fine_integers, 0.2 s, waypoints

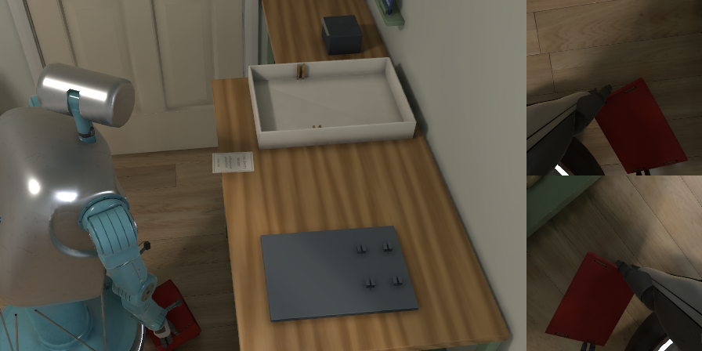R 297 -41 153, 23 83 -51, -10 -50 -86, 31, tips 56 104 75, 27 144 96, 5 155 100. L 295 51 151, 23 -82 -52, 11 -52 85, 27, tips 55 -104 74, 27 -143 96, 5 -149 106. Base. Camera 33 -1171 2049, 34 59 -73, 87 -49 1
29721,-4111,15323,-20998,2471,-1902,3055,5560,10372,7472,2658,14366,9646,526,15487,9963,29454,5077,15101,21139,2515,1864,2730,5514,-10407,7415,2650,-14330,9633,544,-14944,10618,0,0,0

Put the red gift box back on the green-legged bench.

29657,-3937,15418,-20897,2519,-1883,2784,5571,10414,7501,2645,14331,9669,-377,14811,10598,29498,4769,15321,20984,2538,1866,1149,5522,-10357,7486,2655,-14312,9725,376,-13755,11589,3,0,74
